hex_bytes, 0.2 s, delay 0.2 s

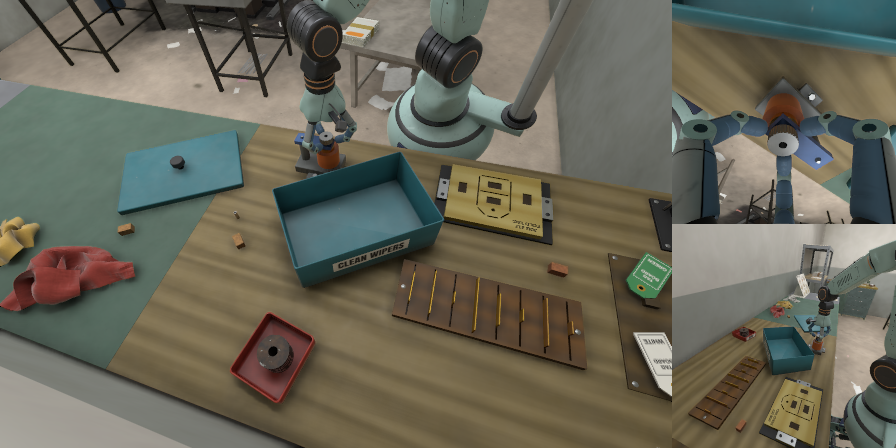R -55 529 573, -1 100 2, -100 -1 7, 40, tips 0 -28 132, 24 14 133, -24 14 132. Base. Camera 619, -5 84 54, 100 6 0

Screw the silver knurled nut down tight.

8027FE7F87FE7FC2B7B7D800800800800800800800800800800800800
